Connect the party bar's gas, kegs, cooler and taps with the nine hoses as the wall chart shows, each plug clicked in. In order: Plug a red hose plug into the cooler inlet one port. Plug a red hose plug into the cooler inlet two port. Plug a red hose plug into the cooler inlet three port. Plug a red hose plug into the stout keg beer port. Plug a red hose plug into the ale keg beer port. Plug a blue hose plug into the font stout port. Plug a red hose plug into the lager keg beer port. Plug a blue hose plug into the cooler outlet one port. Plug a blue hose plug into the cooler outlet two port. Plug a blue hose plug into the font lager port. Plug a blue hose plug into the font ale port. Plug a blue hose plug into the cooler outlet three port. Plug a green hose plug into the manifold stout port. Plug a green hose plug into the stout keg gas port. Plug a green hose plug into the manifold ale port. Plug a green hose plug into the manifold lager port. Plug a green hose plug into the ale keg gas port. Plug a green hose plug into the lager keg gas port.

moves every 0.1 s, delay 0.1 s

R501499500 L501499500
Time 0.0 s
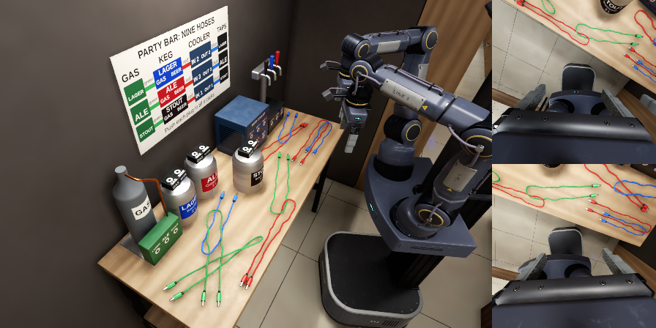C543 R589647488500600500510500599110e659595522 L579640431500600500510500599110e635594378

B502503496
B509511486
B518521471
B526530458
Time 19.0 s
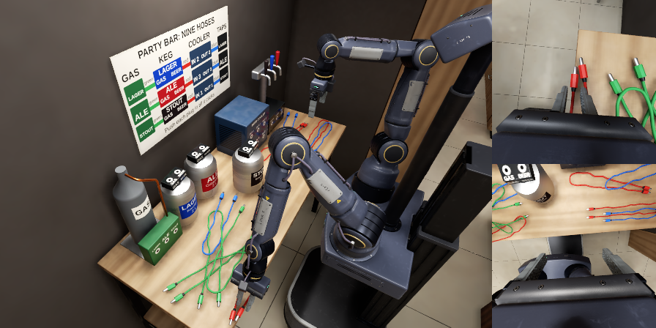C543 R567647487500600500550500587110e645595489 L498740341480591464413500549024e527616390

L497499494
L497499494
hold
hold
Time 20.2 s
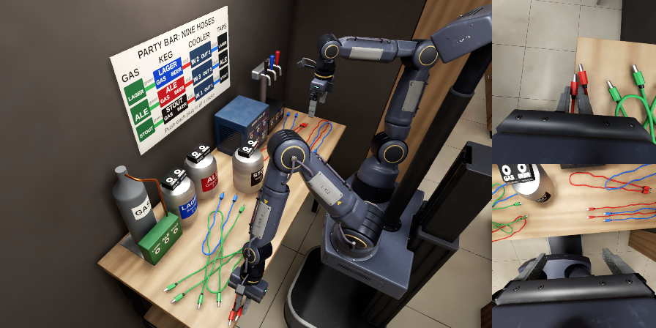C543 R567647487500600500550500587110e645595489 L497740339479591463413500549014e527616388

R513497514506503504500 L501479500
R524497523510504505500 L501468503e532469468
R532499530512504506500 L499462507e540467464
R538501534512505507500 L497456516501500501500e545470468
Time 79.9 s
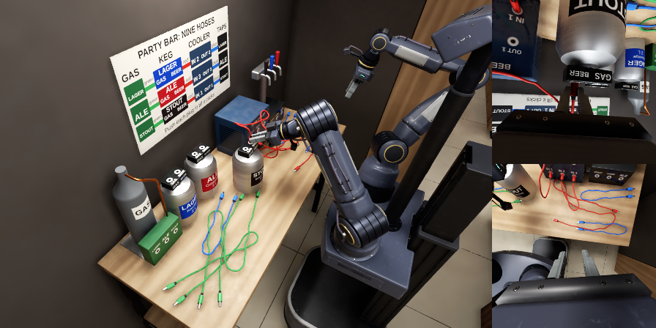C543 R605649518476597508531500595031e687609479 L505682484413544522476500403014e547609411

hold
hold
L500499499500500500517
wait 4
L501500498
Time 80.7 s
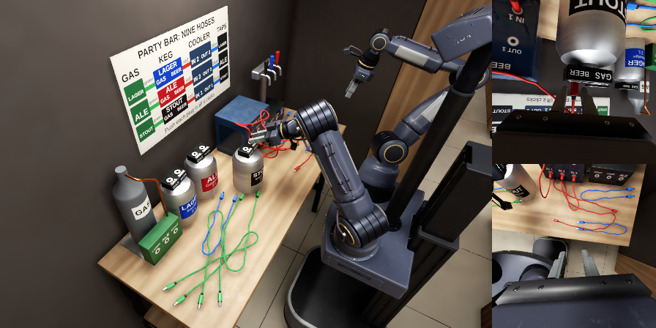C543 R605649518476597508531500595031e687609479 L505682485413544522476500403031e547608411

hold
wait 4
L500500498500500499500
hold
hold
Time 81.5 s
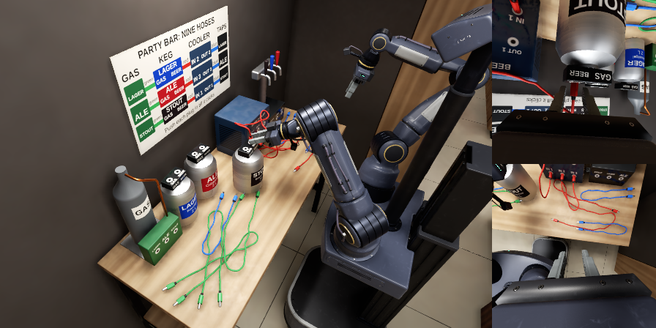C543 R605649518476597507531500595031e687609479 L505682484413545521476500403031e547608410

L502499498
R500498498501504500500 L509497496
R500497499501508501500 L517494495
R499498501501511502500 L525489493500500499500
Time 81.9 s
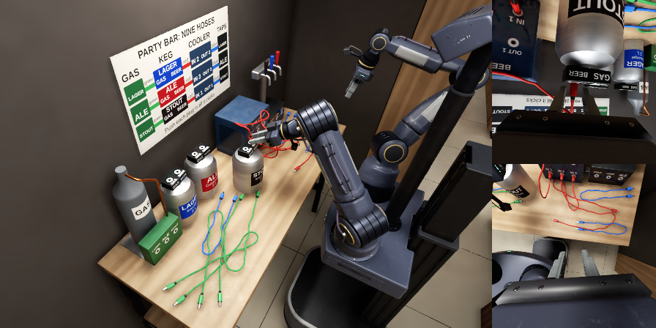C543 R605649518476597509535500594031e687609478 L508682484413545522476500403031e548607410

R498500503502514503500 L528487492500501498500
R496504506503517503500 L525492493499506497500
R495507509504518503500 L518500494499511496500
R494511512504518503500 L515507494499515495500
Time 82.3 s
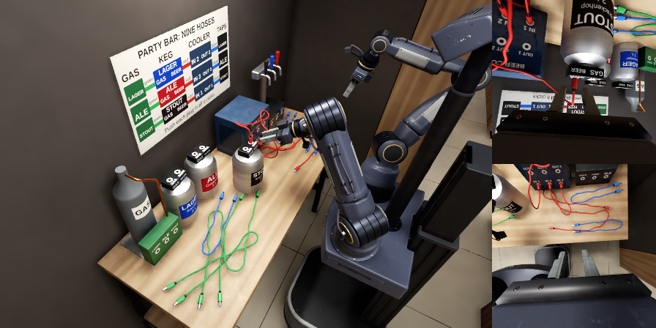C543 R604650520475595516551499586031e687608476 L517678482415547525472500404031e551604406

R494512514505518503500 L516512494498517495500
R495514516505518503500 L516515493498518496500
R495516518504518503500 L515516493498518496500
R494518521504518502500 L514517493498519496500
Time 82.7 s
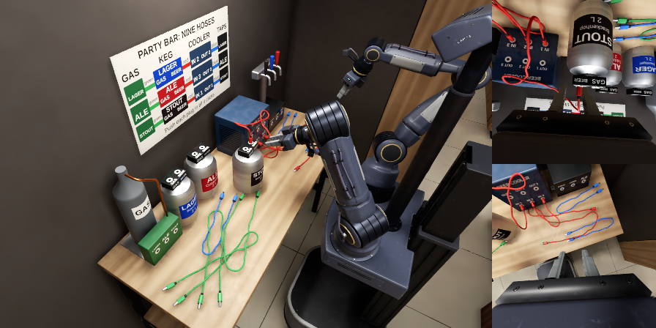C543 R601655526477593529573497568031e684606473 L524683479427553543450500414031e550601397

R494519523504519501500 L513519492497519497500
R494520524504518501500 L513519492497518497500
R494522526504519501500 L514518491497519497500
R494523527503518501500 L513516490497519497500
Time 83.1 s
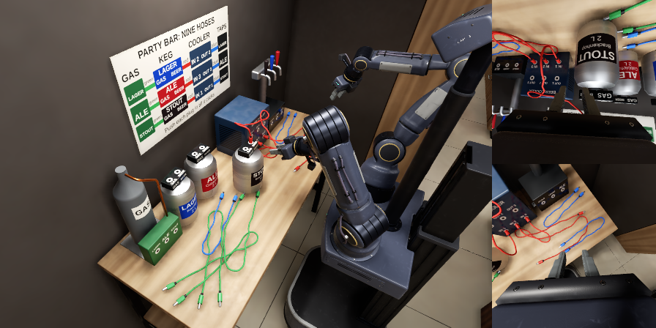C543 R599664537484591539589496546031e675600475 L530691477444558558428500431031e547601390

R493524529503518501500 L513516489497519497500
R493525531502519500500 L512515489497519498500
R494526531502519500500 L512514489497518498500
R494527532501519501500 L511513489496518498500
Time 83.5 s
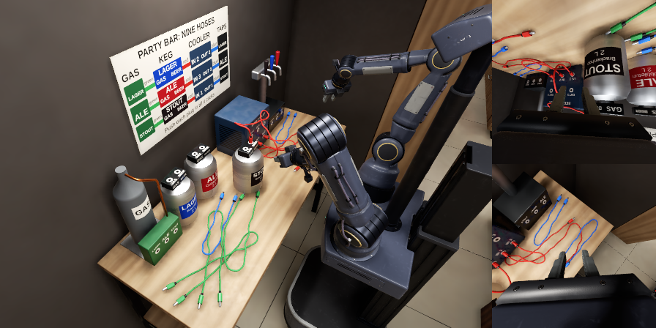C543 R595675549496589545598495519031e659596482 L535698473464563569411500454031e543602382

R493528532501519501500 L511511488496518498500
R492530533501519501500 L511509487496518499500
R492531532500518501500 L510508486496518499500
R492532533499518501500 L509506486495519499500
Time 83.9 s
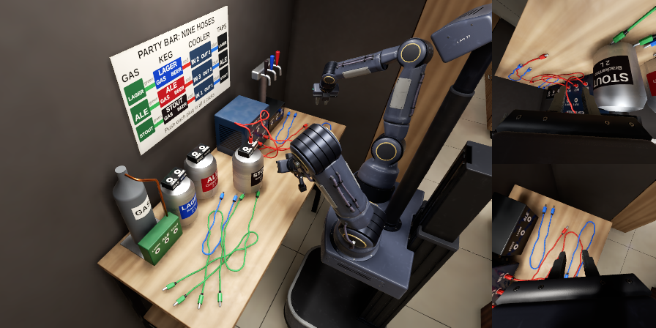C543 R592688564508589545599496491031e641597495 L540703468484568572402500479031e539604375

R492533532499519502500 L507505485494519499500
R492535531500519502500 L507504485494518500500
R492536529500518502500 L506502484494517500500
R492538527500518502500 L505500483494518500500
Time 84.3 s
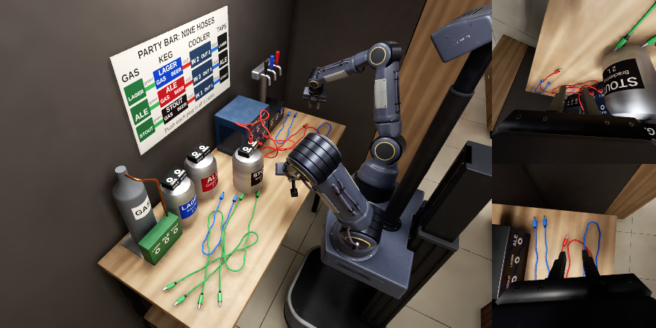C543 R588702578518590540593497464031e622605508 L543706462504574568400500506031e538605369

R493541525500519502500 L504500483494518501500
R494541518500517502500 L503498483494518502500
R496539511501515501500 L502496482493518502500
R499530504501509500500 L501495481493517502500
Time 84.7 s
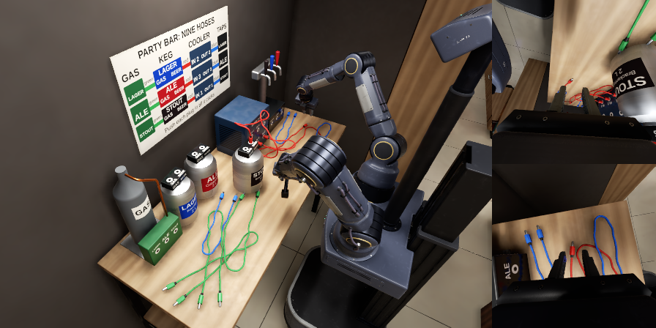C543 R585720588526591533580499440031e607619519 L545706455520580557405500533031e540604366

R500522500 L499493480493517503500
R501510499 L498491480493517504500
R500502499500500501500 L497491480494517505500
L495489480494517505500
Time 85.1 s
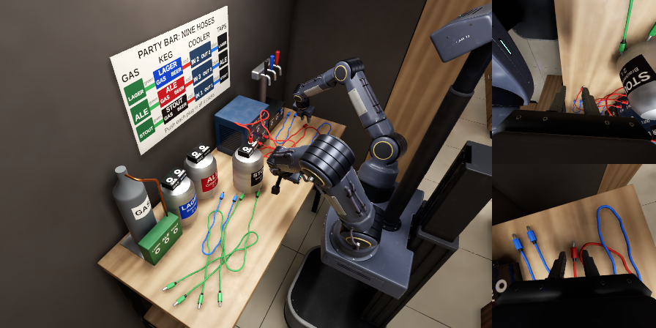C543 R585731590529590531575499433031e602626523 L544703447529586542417501555031e544602364

L494488479493517505500
L493487479493517506500e505498495
R501499499 L491485479494517507500
L489484479495517507500
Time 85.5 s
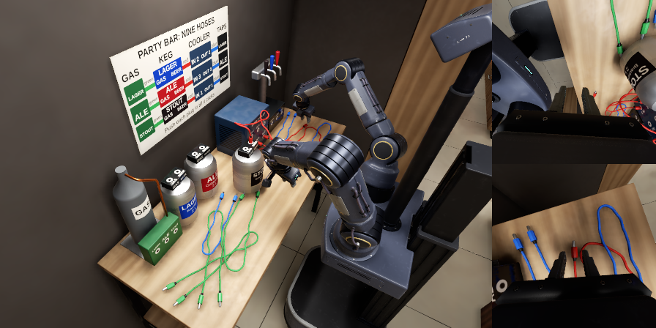C543 R584730590528591531574500433031e602626523 L542698438531592526433501574031e547601362

L488483479495517507500
L487482479495517508500
L486481479496516508500
L484479478496516509500
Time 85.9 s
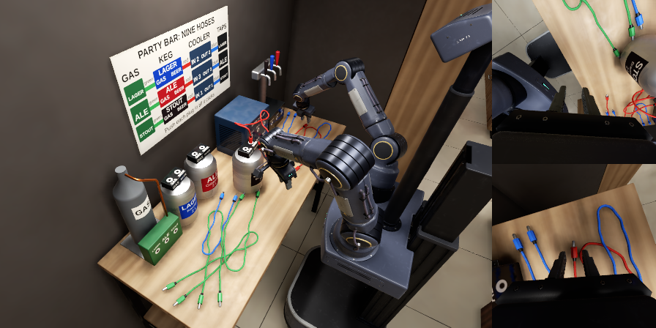C543 R585730590528591531574500433031e603626523 L536691430525596512454501589031e552599359

L483478478497516509500
L482477478497517509500
L481477478497517510500
L480476479498516510500
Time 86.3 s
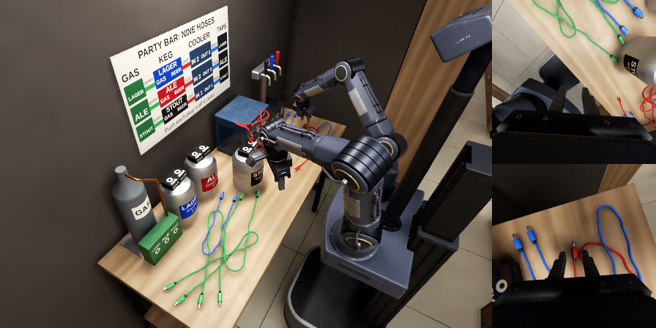C543 R585730590528591531574500433031e602626523 L528680419512599502480501598031e561597355

L479475480499516509500
L478475479500516509500
L478474479500516510500
L478474480501516510500
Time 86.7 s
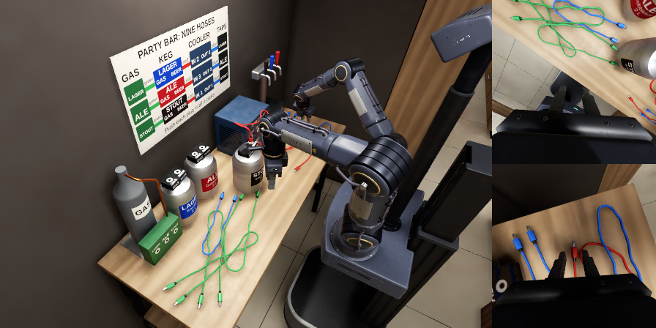C543 R585730590528591531574500433031e602626523 L520671412500600500501500600031e567596352

L478474482501517510500
L478475483502517509500
L481477484502516509500
L485481487503515508500
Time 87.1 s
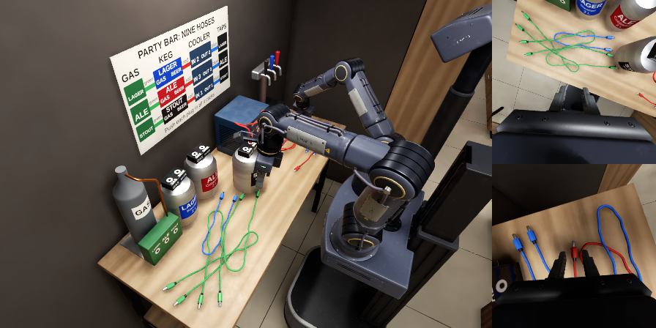C543 R585730590528591531574500433031e602626523 L509659403485599505528500596031e577595349

L490484490503514507500
L494489494502511505500
L498494496501508503500
hold
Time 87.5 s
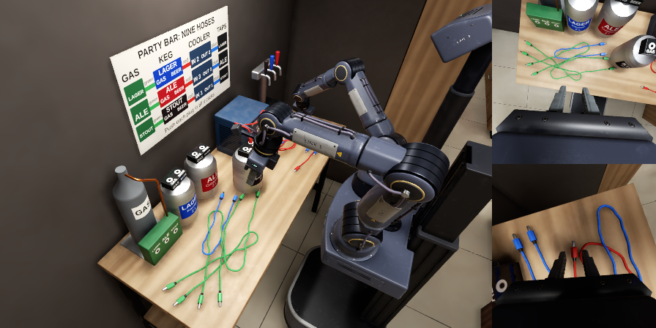C543 R585730590528591531574500433031e602626523 L505653400478597511546500589031e582595348

hold
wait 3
L501500500
hold
hold
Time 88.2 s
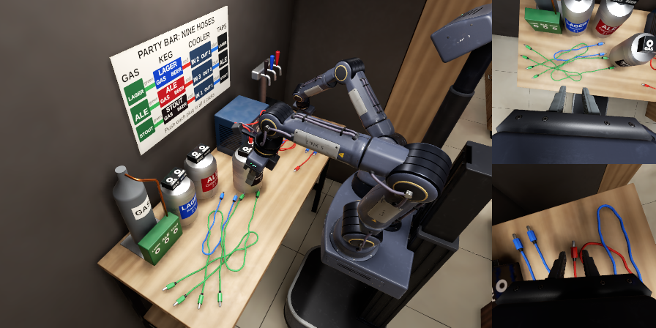C543 R585730590528591531574500433031e602626523 L505653400477597512547500588031e582595348

hold
R505505507
R509510515
R510511516
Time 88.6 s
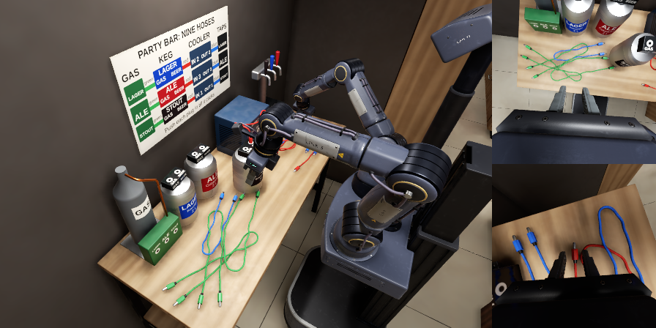C543 R586733593529591531574500433031e603628525 L505653400477597512547500588031e582595348

R507509513
R504507507501500500500
R502507502
R500506500
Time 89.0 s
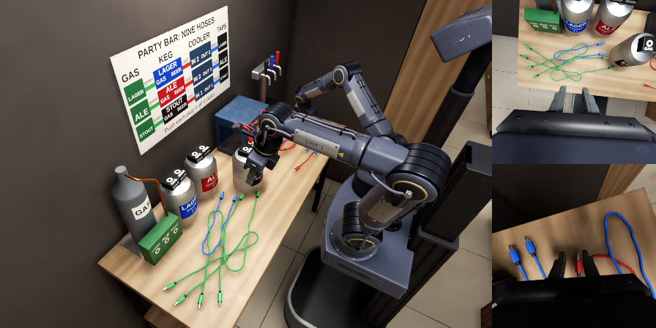C543 R588737597529590532574500433031e602632527 L505653400477597512547500588031e582595348

R500506500
R501506499
R501505499
R499504500
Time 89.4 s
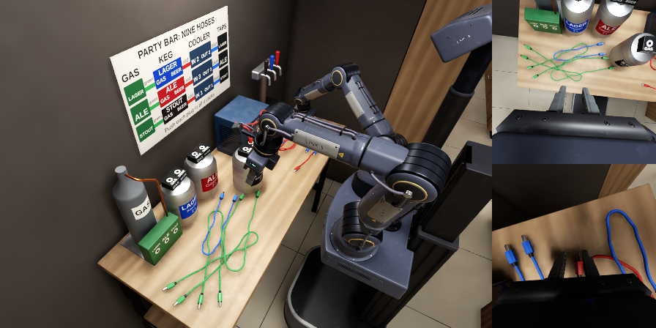C543 R588739597529590532574500433031e602634528 L505653400477597512547500588031e582595348

R498503502
R497501502
R496500503
R495499504
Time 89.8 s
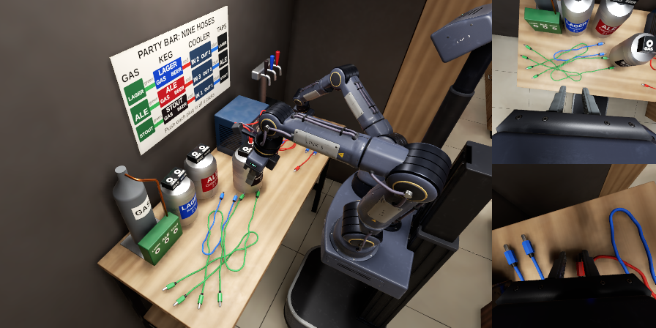C543 R587740598529590532574500433031e601635529 L505653400477597512547500588031e582595348

R495499504
R495499504
R496500503
R497500500
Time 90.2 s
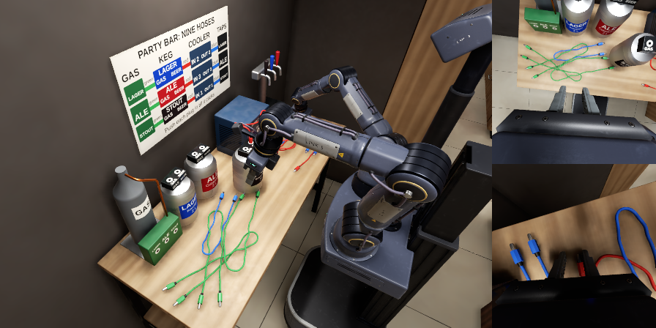C543 R585740600529590532574500433031e600637529 L505653400477597512547500588031e582595348

R500499496
R501499494
R501499493
R499499493
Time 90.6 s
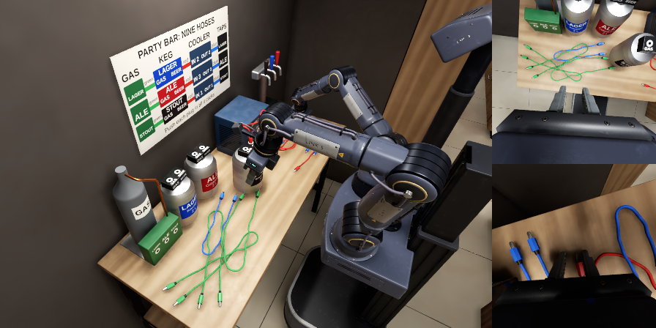C543 R585740598529590532574500433031e600637529 L505653400477597512547500588031e582595348

R498499493
R497499494
R496499494
R496499494
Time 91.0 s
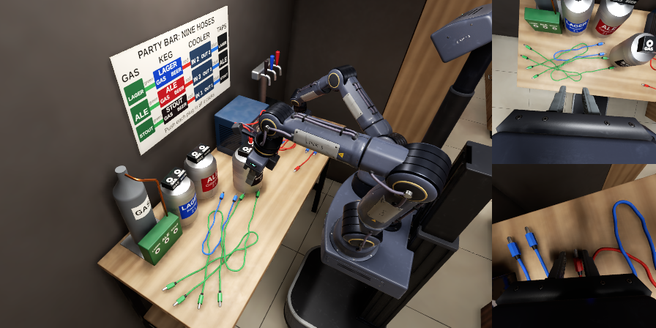C543 R583740596529590532574500433031e599636528 L505653400477597512547500588031e582595348

R497499494
R497499494
R497499494
hold
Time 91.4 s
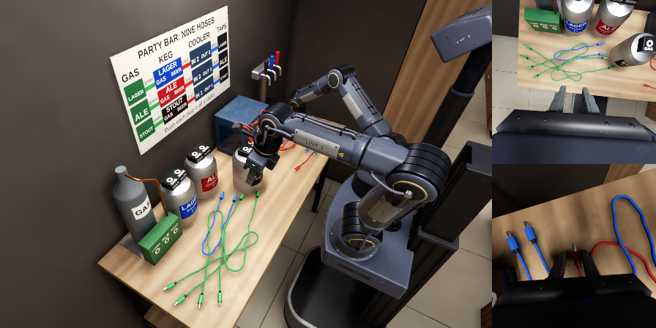C543 R581741593529590532574500433031e597635526 L505653400477597512547500588031e582595348

hold
hold
R500499499500500500469
hold
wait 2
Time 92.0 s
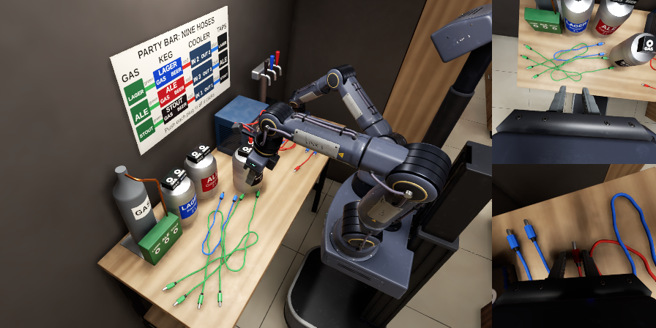C543 R581740593529590532574500433031e597635526 L505653400477597512547500588031e582595348

hold
hold
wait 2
R501489499
R501478499
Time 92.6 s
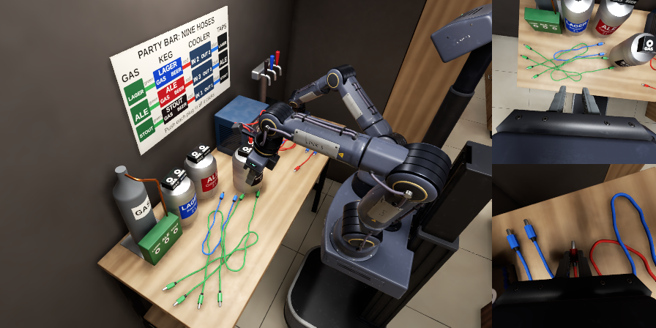C543 R581740593529590532574500433014e597635526 L505653400477597512547500588031e582595348

R500467498499500501500
R501463495497500502500
R500456487494500504500
R499454477491500506500
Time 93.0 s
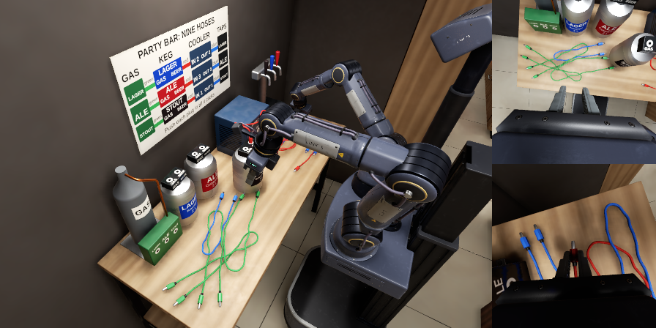C543 R581726591526592529574500433014e604624522 L505653400477597512547500588031e582595348

R499455467489500506500e530472488
R498458461487500506500
R497461456486500506500
R496465453486499506500
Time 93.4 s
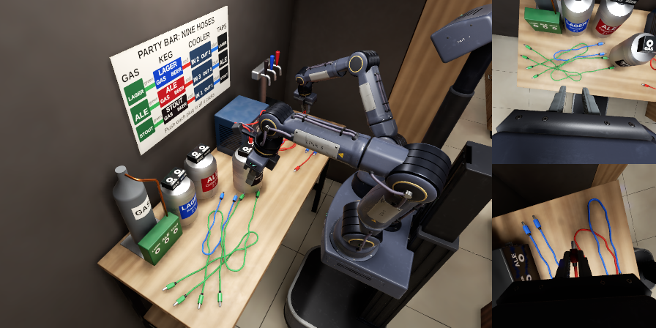C543 R580709579519597516575497434014e614615517 L505653400477597512547500588031e582595348

R495468450486499506500
R494471449486499506500
R492472447485498506500
R491473446485498507500
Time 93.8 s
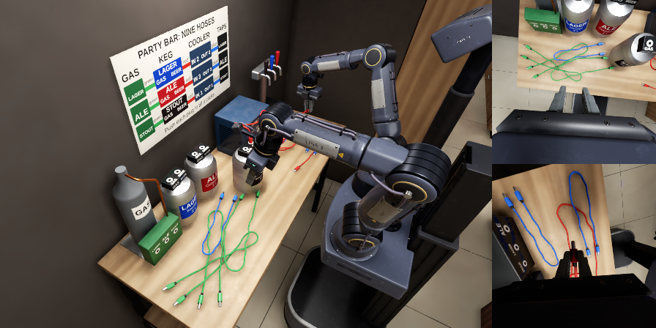C543 R578696559510599497576491436014e623606510 L505653400477597512547500588031e582595348

R490475446485498507500
R489475445485497507500
R488477445486498507500
R487478445486499507500
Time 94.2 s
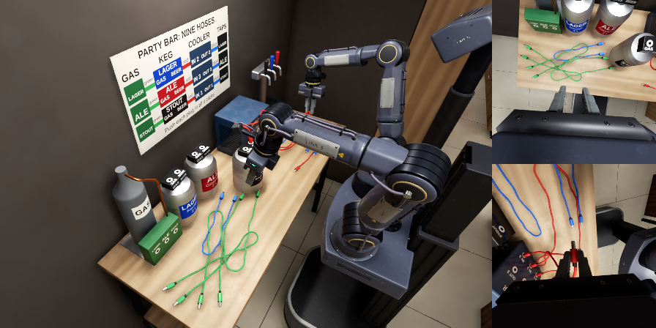C543 R574685536501597477580486442014e631601504 L505653400477597512547500588031e582595348

R485479445486501508500
R484480446486502508500
R482481446487503508500
R480481447488504509500
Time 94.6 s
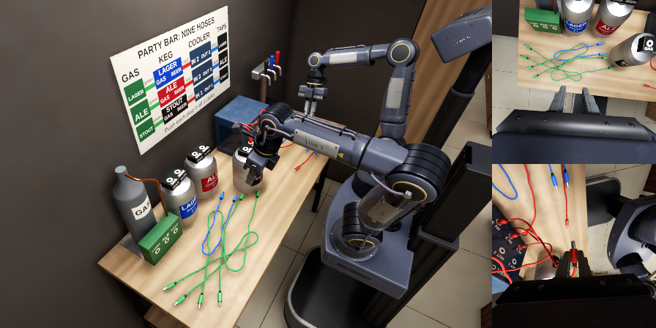C543 R568676513490590459581483444014e637598498 L505653400477597512547500588031e582595348

R479482447488505510500
R477483448488505510500
R475484449489506510500
R473485450491507511500
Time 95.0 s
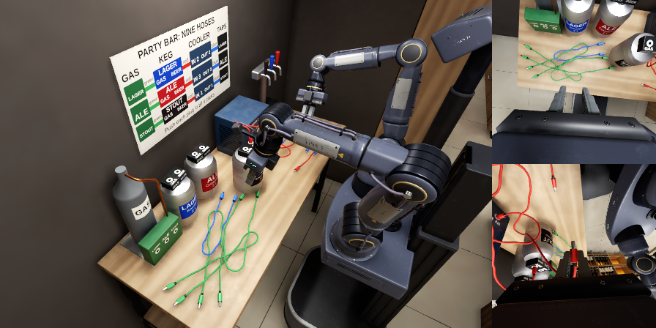C543 R558668491476580445580484442014e641597494 L505653400477597512547500588031e582595348

R471485451492508512500
R469485453492509512500
R466487455493510512500
R464488458494511512500
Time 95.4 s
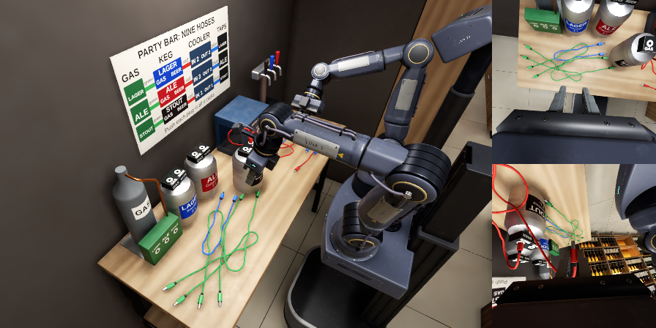C543 R544662468455566439574490434014e643596492 L505653400477597512547500588031e582595348

R461489460494513512500
R459490464495514511500
R456491468497516511500
R456492475498517510500
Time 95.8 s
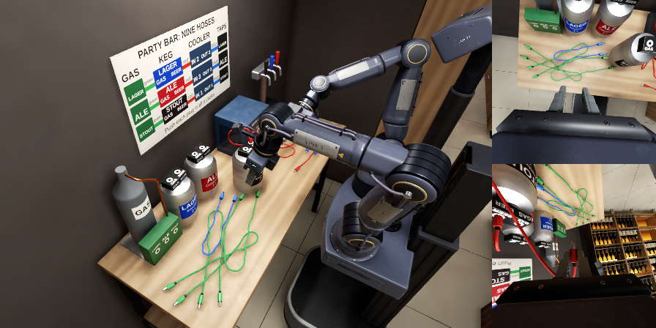C543 R529658452437554444564494423014e638596493 L505653400477597512547500588031e582595348

R457494481499518509500
R456495485499519508500
R457496491499519507500
R458497496500519506500e462503485
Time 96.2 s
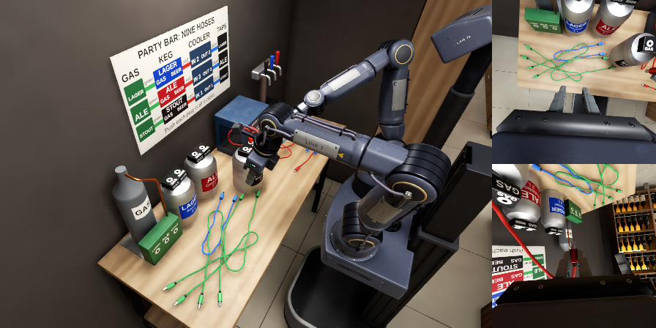C543 R508655443417543464540499408014e620597492 L505653400477597512547500588031e582595348

R460498502500519504500e464502478
R461498505500520504500
R462501511501520503500
R462502514501520503500
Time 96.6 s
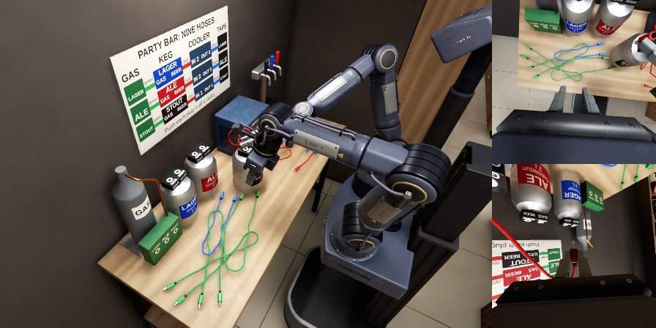C543 R491655444408538488513500401014e605599483 L505653400477597512547500588031e582595348

R464503518500520502500
R466504522500520501500
R468504525500520501500
R469505528501520501500
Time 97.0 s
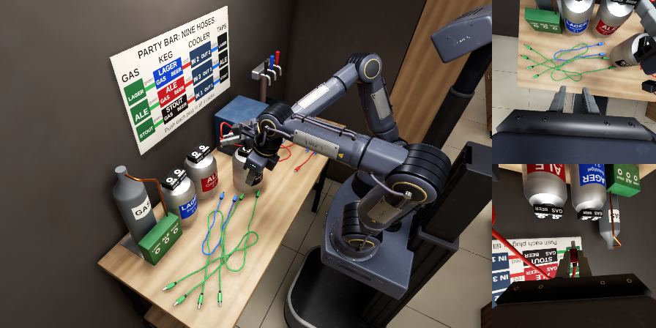C543 R475657452408536515484500401014e591604475 L505653400477597512547500588031e582595348

R472507529500519499500
R474510531498518497500
R477512532498518496500
R480515532498518496500
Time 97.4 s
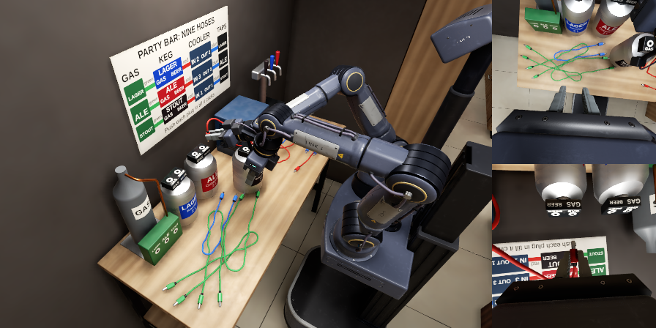C543 R464660462415538537460500408014e581611471 L505653400477597512547500588031e582595348

R486518528498517497500
R490521524498515498500
R495520513499510499500
R500518505
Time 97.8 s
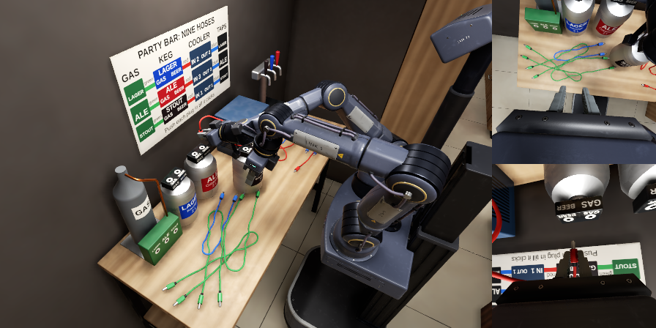C543 R457668474429544555439500421014e570623467 L505653400477597512547500588031e582595348

R502510501
R502502501500500500500
hold
R501499500
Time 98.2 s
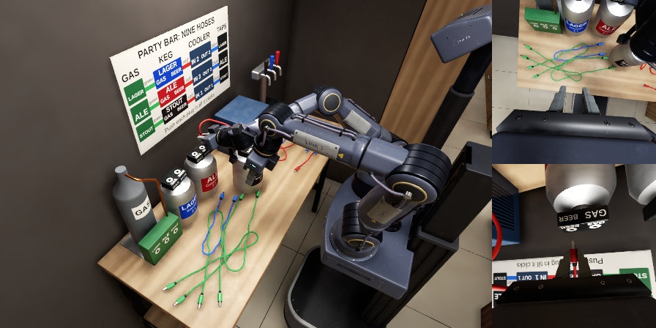C543 R456673476432545558435500424014e568626466 L505653400477597512547500588031e582595348

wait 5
R502499501
hold
hold
hold
R502500501
R502502501
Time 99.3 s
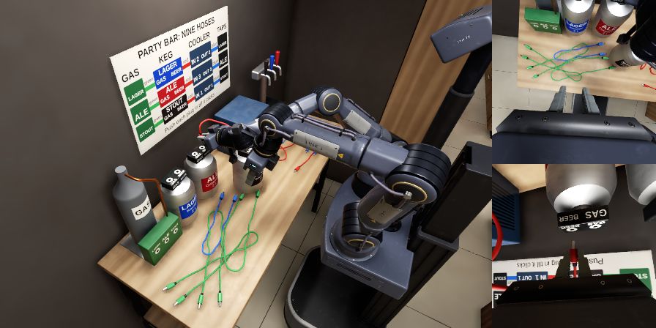C543 R456674476432545558435500424014e568626466 L505653400477597512547500588031e582595348

R501504501
R501505501
R501505501
R502505501
